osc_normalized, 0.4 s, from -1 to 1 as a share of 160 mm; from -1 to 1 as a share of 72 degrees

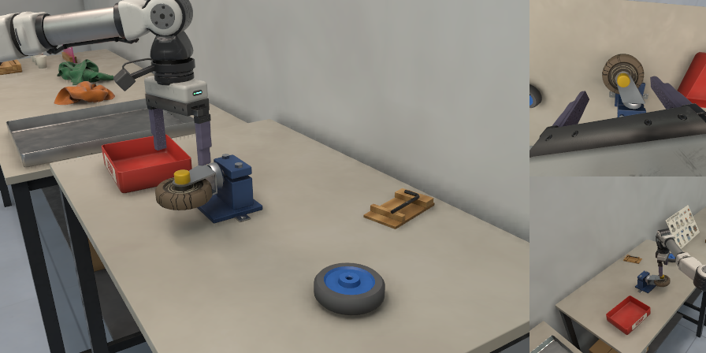R 846 -273 155, -1 0 -100, 0 100 0, 110. Base. Camera 315 -1000 473, 65 65 -39, 69 -72 -4

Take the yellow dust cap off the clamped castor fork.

[0.032, 0.011, -0.007, 0.000, 0.004, 0.000, -1.00, 0.000, 0.000, 0.000]
